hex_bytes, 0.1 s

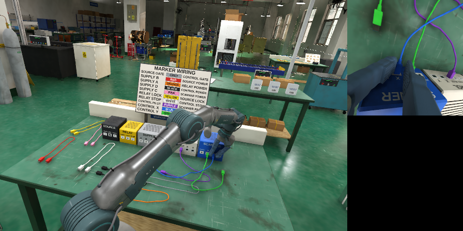R 264 621 887, -29 96 6, -93 -29 20, 19. Base. Camera 1481, 3 41 91, 100 -8 0

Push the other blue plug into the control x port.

85088075080182D76AC33800800800
